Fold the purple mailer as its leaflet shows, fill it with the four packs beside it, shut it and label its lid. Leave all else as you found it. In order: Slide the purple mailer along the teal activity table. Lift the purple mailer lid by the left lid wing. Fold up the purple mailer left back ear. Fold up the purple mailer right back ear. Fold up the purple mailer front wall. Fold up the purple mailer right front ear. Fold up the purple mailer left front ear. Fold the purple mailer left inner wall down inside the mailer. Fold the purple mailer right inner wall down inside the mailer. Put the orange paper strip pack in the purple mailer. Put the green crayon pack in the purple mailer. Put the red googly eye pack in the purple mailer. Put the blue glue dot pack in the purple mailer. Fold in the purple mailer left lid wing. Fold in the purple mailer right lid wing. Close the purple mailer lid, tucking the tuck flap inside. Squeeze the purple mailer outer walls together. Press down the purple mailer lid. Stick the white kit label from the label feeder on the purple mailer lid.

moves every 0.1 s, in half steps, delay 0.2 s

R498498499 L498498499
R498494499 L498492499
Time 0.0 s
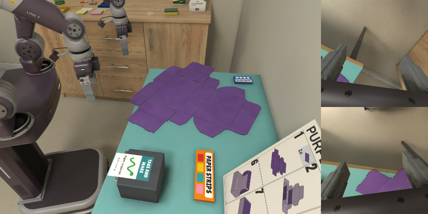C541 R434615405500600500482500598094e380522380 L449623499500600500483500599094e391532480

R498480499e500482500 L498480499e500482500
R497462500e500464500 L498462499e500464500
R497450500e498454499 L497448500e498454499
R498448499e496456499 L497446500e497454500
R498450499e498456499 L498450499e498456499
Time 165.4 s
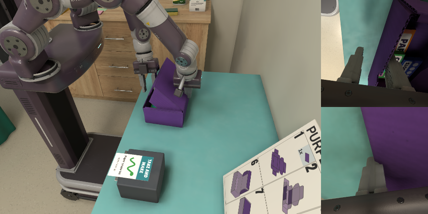C541 R522634420511594532403504523000e466532401 L483639433510596473597485481040e452522467

R497500500498500499500 L500500500500500500500
R494500501498500496500
R496500502
L496498502
hold
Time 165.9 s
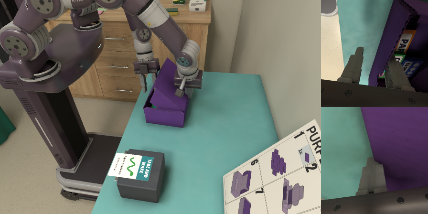C541 R522634420511594532403504522000e466532401 L483639433510596473597485481039e452522467

hold
R500500500498500493500
R500500500497500487500
R499500502496500483500
R496500502496500483500
R496500502496500483500
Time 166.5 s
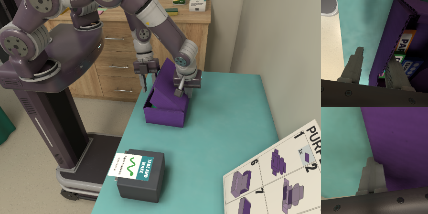C541 R522634420514594532403507522000e465531401 L483639433509596473597485481039e452522467

R499500502496500483500
R500500500494500482500
R500500500494500482500 L497500500500500500500
R500500500496500483500
R500502500496500489500
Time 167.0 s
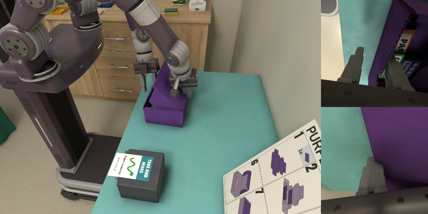C541 R522634420525592529404519522000e461528402 L483639433510596473597485481039e452522467

hold
hold
hold
R502502501498500493500
R502502501496500489500
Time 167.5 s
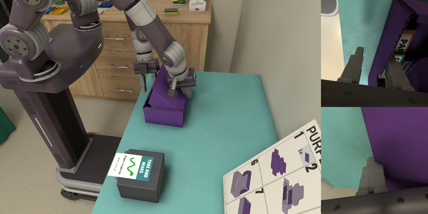C541 R522634420530591528405524522000e460528402 L483639433510596473597485481039e452522467

R502500501494500485500
R502500501494500482500
R502502501494500482500
R499504502496500486500
R497504500497500487500
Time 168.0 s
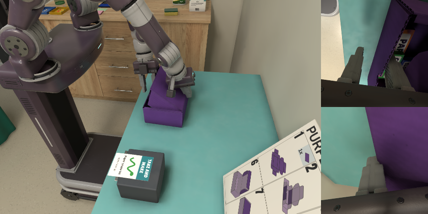C541 R523634420538589526408533521000e457528403 L483639433509596473597485481039e452522467

R497504500497500487500
R497504500496500489500
hold
hold
R507504498
